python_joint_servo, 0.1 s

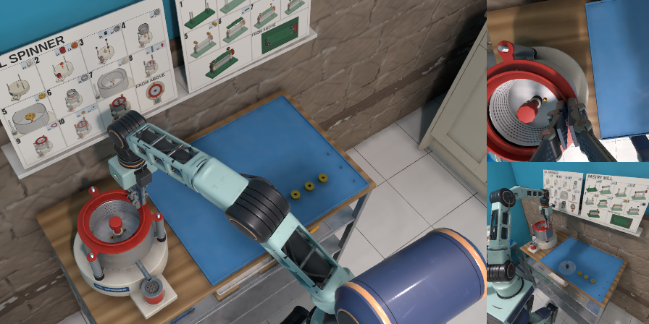R joints -24 36 -27 74 17 73 6, 599 76 227, 1 2 -100, -16 -99 -2, 3. Torso joints 303. Base. Camera -3 525 1445, 32 -48 -82, -78 -62 6
arm.servo_j([-0.415, 0.622, -0.467, 1.293, 0.293, 1.281, 0.104])
arm.gripper.move(0.003)
torso.move(0.303)
base.move(0.000, 0.000, 0.000)

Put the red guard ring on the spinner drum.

arm.servo_j([-0.415, 0.620, -0.467, 1.299, 0.293, 1.277, 0.102])
arm.gripper.move(0.018)
